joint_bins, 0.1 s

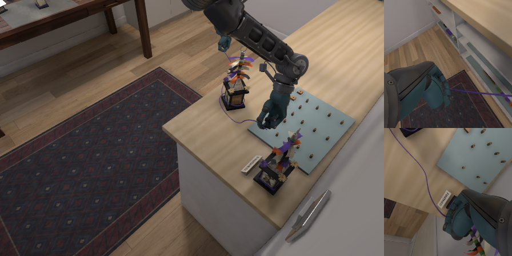R joints 35 50 -82 87 23 -71 -23, 410 -423 979, 6 -90 -43, 26 43 -87, 0, tips 18 39 106, 20 49 107, 7 45 63, -11 43 56. L joints -11 2 -115 47 -11 -66 -144, -138 44 780, 13 -40 -91, -2 -92 40, 0, tips 17 -39 105, 20 -48 107, 7 -45 63, -10 -43 56. Torso joints 687. Base. Camera 608 -936 1612, -44 44 -79, 70 72 1

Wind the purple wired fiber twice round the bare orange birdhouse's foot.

133 122 121 126 125 128 126 0 128 128 128 128 128 128 128 128 128 128 128 128 128 129 123 126 121 133 130 0 128 128 128 128 128 128 128 128 128 128 128 128 128 128 128 128
